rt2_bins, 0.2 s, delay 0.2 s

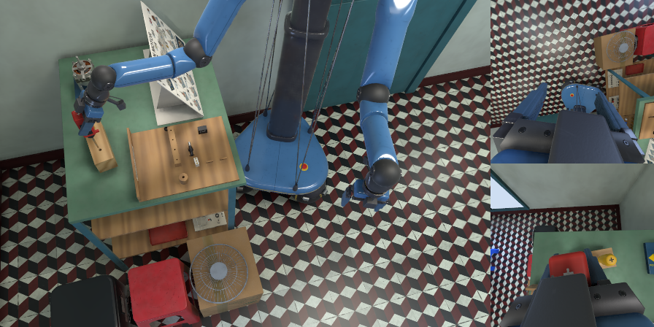R 479 -707 242, 32 -48 -82, -84 -54 0, 46. L 595 231 219, 0 0 -100, 0 -100 0, 94. Base. Camera 1103 -108 1356, -46 -3 -89, -15 99 4

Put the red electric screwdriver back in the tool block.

0 128 128 127 128 128 128 157 128 128 128 128 128 128 0 128 128 128
